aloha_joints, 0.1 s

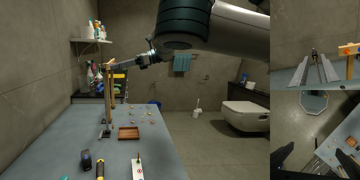R joints 139 -1 -103 68 -40 98 -113, 513 99 1419, 0 0 -100, 0 100 0, 128. L joints 117 66 -126 120 23 -103 -73, 627 605 1215, 52 82 -26, 84 -54 -3, 36. Torso joints 777. Camera 77 867 1315, 77 -55 -34, -57 -82 2
[2.045, 1.156, -2.191, 2.096, 0.405, -1.793, -1.277, 0.28, 2.420, -0.020, -1.793, 1.180, -0.704, 1.708, -1.979, 1.00, 0.777]

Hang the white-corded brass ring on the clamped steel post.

[2.042, 1.128, -2.165, 2.189, 0.443, -1.906, -1.238, 0.28, 2.420, -0.020, -1.793, 1.180, -0.705, 1.708, -1.979, 1.00, 0.777]
